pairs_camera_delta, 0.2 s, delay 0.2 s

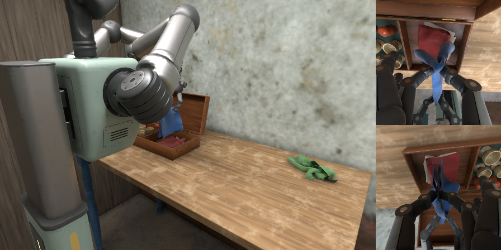R -135 -59 1143, 23 82 52, -75 -20 64, 0, tips 0 -12 144, 23 78 145, 0 6 144, -23 77 145. L -71 -85 1214, -3 97 26, 75 19 -63, 0, tips 0 10 143, 23 -78 145, 0 -6 145, -23 -78 145. Base. Camera 520, -2 -95 -32

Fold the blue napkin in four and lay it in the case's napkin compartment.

R: position x=+2 y=+0 z=-1 rotation rx=+0.1 ry=+0.0 rz=+0.1 thumb thumb_x=+0 thumb_y=+19 thumb_z=-9 index index_x=+0 index_y=+0 index_z=+0 middle middle_x=+0 middle_y=-25 middle_z=-15 ring ring_x=+0 ring_y=+0 ring_z=+0 | L: position x=+2 y=+0 z=-1 rotation rx=+0.0 ry=+0.0 rz=+0.1 thumb thumb_x=+0 thumb_y=-17 thumb_z=-9 index index_x=+0 index_y=+0 index_z=+0 middle middle_x=+0 middle_y=+26 middle_z=-15 ring ring_x=+0 ring_y=+0 ring_z=-1 | base forward=+1 left=+47 turn_left=+0.0
